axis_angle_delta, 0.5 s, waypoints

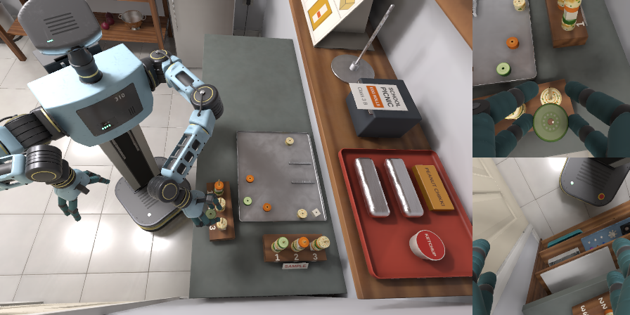R 302 -221 273, 0 0 -100, -39 92 0, 112, tips 19 -66 131, 19 66 131, -19 66 131, -19 -66 131. L 588 48 209, 49 41 -76, 64 -77 0, 23, tips 19 20 130, 19 -19 130, -19 -25 131, -19 24 131. Base. Camera 765 -105 1027, -31 38 -87, 68 73 8

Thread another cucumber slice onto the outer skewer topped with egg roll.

right position: 0.0 0.0 0.0; rotation: -0.88 0.48 0.02 0.1; index: 0.0 0.0 0.0; middle: 0.0 0.0 0.0; ring: 0.0 0.0 0.0
left position: 3.3 3.0 -0.3; gripper: 2.3; thumb: 0.0 0.0 -0.1; index: 0.0 0.0 0.0; middle: 0.0 0.5 -0.1; ring: 0.0 -0.6 -0.1
base: 0.0 0.0 0.0
